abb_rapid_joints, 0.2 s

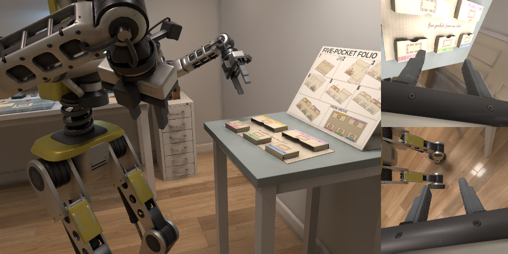R joints 84 44 -65 80 120 -107 -53, 442 -180 1035, -34 48 -81, 94 23 -26, 45. L joints -41 49 66 115 -81 84 48, 306 462 953, 59 -38 -71, 59 -40 70, 60. Torso joints 371. Camera 817 -555 1191, -57 75 -33, 81 59 -6
T_ROB_R: MoveAbsJ [84.4,43.9,-65.5,80.3,119.8,-106.6,-53.2], vmax, fine, tool0;
T_ROB_R: g_MoveTo 45.2;
T_ROB_L: MoveAbsJ [-41.2,48.6,66.5,115.3,-80.8,83.8,47.5], vmax, fine, tool0;
T_ROB_L: g_MoveTo 60.1;
Set_torso [370.7];

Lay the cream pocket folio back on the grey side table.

Stop;
